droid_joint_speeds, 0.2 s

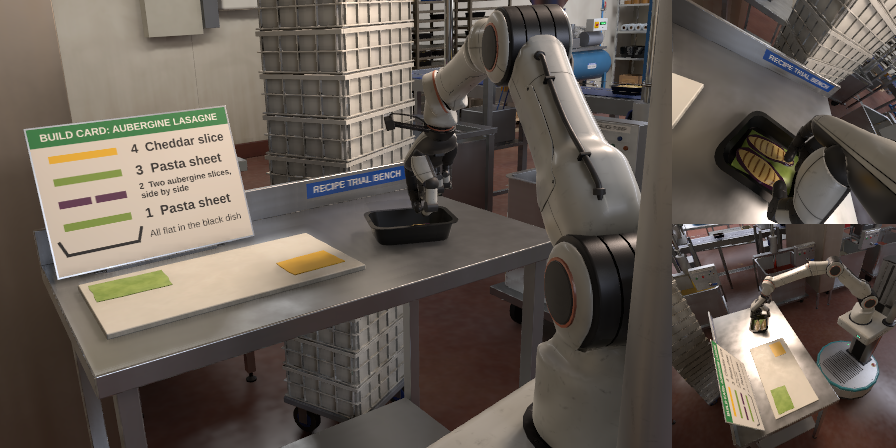R joints 34 42 67 -12 51 -17, 697 -397 954, -16 10 -98, 84 -51 -19, 20, tips 24 37 157, 24 95 157, 9 62 103, -14 58 89, -30 56 83. Torso joints 511. Camera -247 625 1387, 74 -60 -31, -64 -76 -5

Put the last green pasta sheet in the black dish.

[-0.17, -0.17, 0.07, -0.14, 0.12, 0.20, 0.84, 0.000, 0.000, 0.000, 0.000, 0.000, 0.000, 0.004, 0.001, 0.006, 0.000, 0.000, 0.015, -0.003, 0.000, 0.005, 0.000]
